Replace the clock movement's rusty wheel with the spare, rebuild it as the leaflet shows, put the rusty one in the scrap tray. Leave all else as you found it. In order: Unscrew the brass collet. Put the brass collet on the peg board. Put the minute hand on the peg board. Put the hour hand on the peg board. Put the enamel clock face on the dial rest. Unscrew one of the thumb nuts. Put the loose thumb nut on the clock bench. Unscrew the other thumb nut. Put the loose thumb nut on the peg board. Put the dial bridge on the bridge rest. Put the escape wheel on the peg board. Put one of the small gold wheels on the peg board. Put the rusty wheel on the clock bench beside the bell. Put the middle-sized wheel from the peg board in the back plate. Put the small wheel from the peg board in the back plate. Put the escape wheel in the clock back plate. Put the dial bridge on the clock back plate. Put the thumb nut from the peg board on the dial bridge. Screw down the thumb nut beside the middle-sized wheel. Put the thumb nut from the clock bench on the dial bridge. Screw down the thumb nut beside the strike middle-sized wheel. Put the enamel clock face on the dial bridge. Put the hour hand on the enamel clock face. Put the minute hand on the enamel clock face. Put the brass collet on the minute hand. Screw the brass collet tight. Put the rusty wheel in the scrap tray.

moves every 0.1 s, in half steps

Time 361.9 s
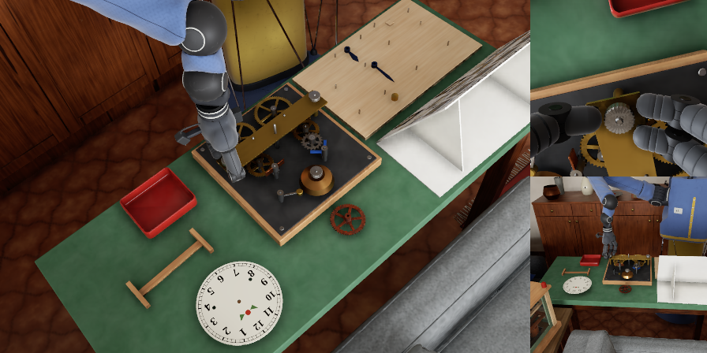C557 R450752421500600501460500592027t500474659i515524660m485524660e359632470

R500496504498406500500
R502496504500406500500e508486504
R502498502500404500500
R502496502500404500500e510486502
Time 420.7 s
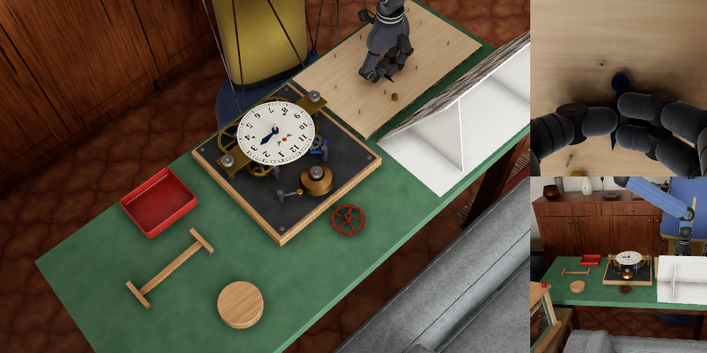C557 R541772494500600500577500563000t500487658i515509659m485509660e454632457

hold
hold
R500484502
R500468502
R498458498
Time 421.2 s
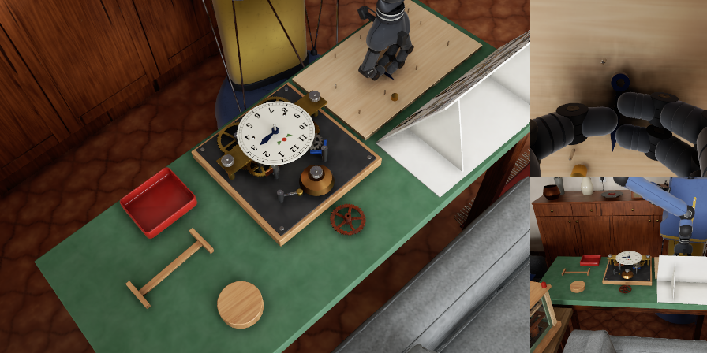C557 R541769494500600500577500563000t500487658i515508660m485508660e453630457

R490456492
R471458473e448474502
R452460452500498500500e426476499
R439458439e408478498
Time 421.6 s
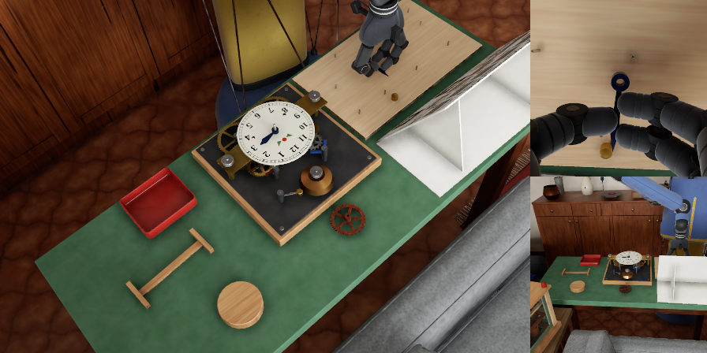C557 R535760487501600500577499564000t500487658i515508660m485508660e442624458

R433458435e404482502
R433456433500498502500e406484504
R433456433e410484508
R433456433e411484510
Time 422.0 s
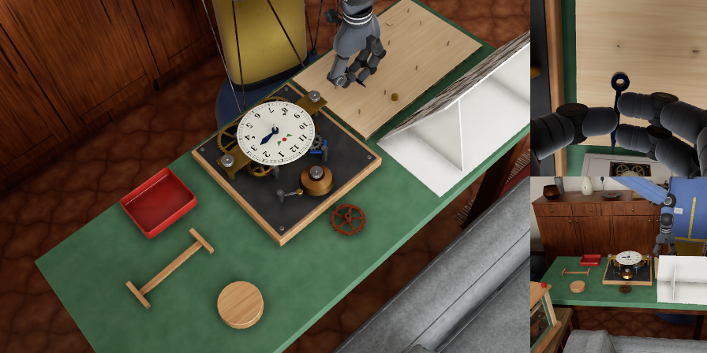C557 R521752474501600501576499565000t500487658i515508660m485508660e420620459

R433458433498498502500e415488512
R431460431e419492514
R431464431e423494515
R429470431500498502500e427498515
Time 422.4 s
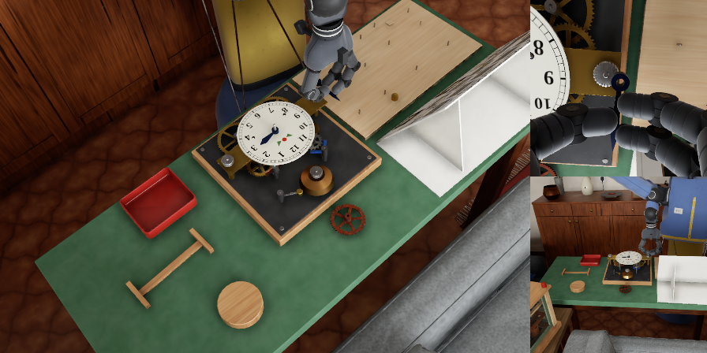C557 R503742456501600500576499565000t500487658i515508660m485508660e401618463

R429474429e431500515
R429478429498498502500m500497498e437504513
R433478433e445506512
R444488445e458508508
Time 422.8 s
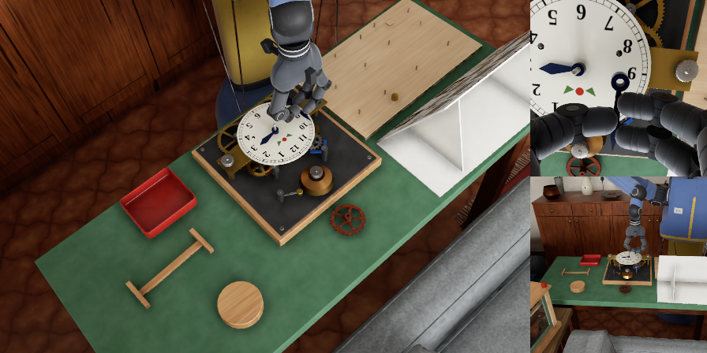C557 R487737440501600501574499567000t500487658i515508660m485508660e386618466

R460500460e472510503
R479512477498498502500e488512495
R490520490e496514492
R496526498e500516490
